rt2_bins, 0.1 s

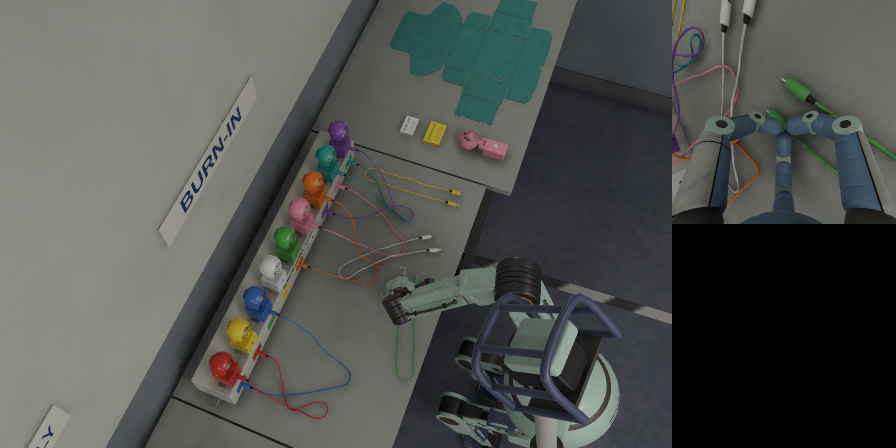R 420 -66 8, 17 -58 -80, -22 77 -60, 7, tips 0 -12 133, 10 5 133, -10 5 133. Base. Camera 211 709 1868, 22 -42 -88, -92 -40 -4

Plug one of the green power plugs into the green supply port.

0 128 128 128 128 128 128 255 128 132 126 125 126 125 128 127 126 128 128 128
